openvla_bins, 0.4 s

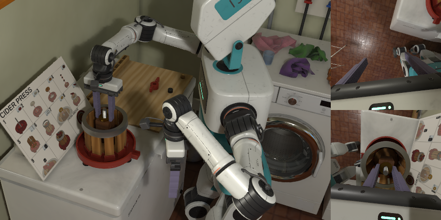R -223 20 1658, -5 79 62, -93 -25 25, 42. L 18 198 1345, -5 78 62, -5 -62 78, 128. Base. Camera 1243, 5 -79 -62

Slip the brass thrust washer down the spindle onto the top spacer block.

128 128 128 128 128 128 124 128 128 128 128 128 128 255 128 128 128
